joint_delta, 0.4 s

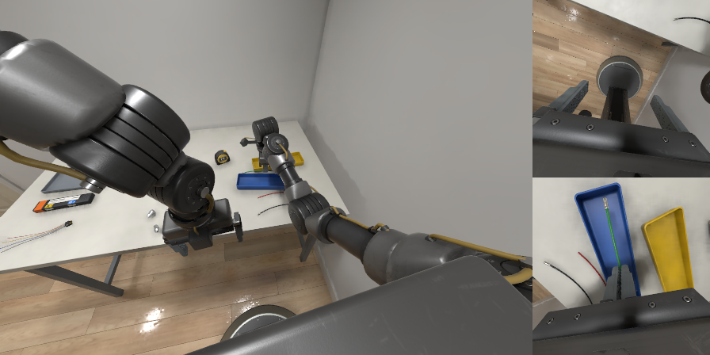R joints 45 -6 -9 72 -1 -113 -63, 660 -161 94, 9 -2 -100, 96 -27 9, 3. L joints 139 -1 -119 136 -36 17 -137, 313 53 249, 0 0 -100, 0 -100 0, 110. Torso joints 741. Camera 127 -21 636, 65 -18 -74, -26 -97 0

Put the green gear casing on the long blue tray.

R479503497470497551504497
